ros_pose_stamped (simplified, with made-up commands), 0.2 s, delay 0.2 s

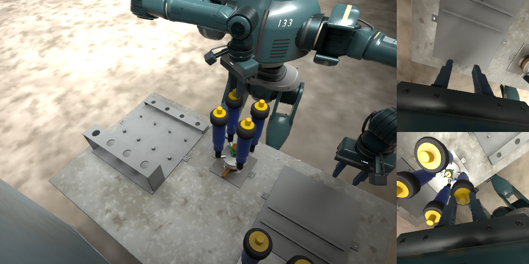R 340 -1 1061, 2 -1 -100, -50 -86 0, 27. L 416 367 950, 1 0 -100, -4 -100 0, 40. Base. Camera 868 186 1537, -54 -34 -77, -48 88 -5
right_pose: {position: {x: 0.3398, y: -0.0015, z: 1.0611}, orientation: {x: 0.965, y: -0.260, z: 0.009, w: 0.003}}
right_gripper: {position: 0.0265}
left_pose: {position: {x: 0.4163, y: 0.3666, z: 0.9500}, orientation: {x: -1.000, y: 0.018, z: -0.006, w: 0.000}}
left_gripper: {position: 0.0399}
base: {forward: 0.0000, left: 0.0000, turn_left: 0.000}

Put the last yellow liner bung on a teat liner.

right_pose: {position: {x: 0.3339, y: -0.0275, z: 1.1042}, orientation: {x: 0.966, y: -0.260, z: 0.009, w: 0.002}}
right_gripper: {position: 0.0430}
left_pose: {position: {x: 0.4161, y: 0.3667, z: 0.9498}, orientation: {x: -1.000, y: 0.018, z: -0.006, w: 0.000}}
base: {forward: -0.0001, left: 0.0000, turn_left: 0.000}
